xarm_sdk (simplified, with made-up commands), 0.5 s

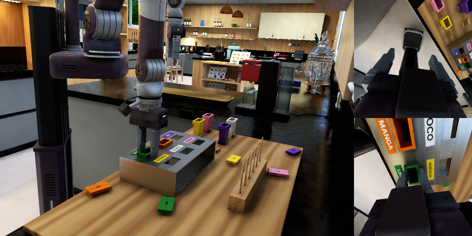R 186 -452 100, 0 0 -100, 77 -64 0, 33. L 348 38 337, 0 0 -100, 0 -100 0, 94. Base. Camera 93 -1193 404, 22 94 -27, 98 -21 6
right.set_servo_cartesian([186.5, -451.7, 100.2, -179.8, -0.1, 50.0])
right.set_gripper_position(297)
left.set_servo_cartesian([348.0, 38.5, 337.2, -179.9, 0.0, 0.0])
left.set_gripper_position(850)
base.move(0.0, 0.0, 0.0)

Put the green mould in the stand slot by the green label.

right.set_servo_cartesian([186.6, -451.4, 99.3, -179.7, -0.1, 50.1])
right.set_gripper_position(481)
left.set_servo_cartesian([347.9, 38.5, 337.2, -179.9, 0.1, 0.0])
base.move(0.2, 0.0, 0.0)
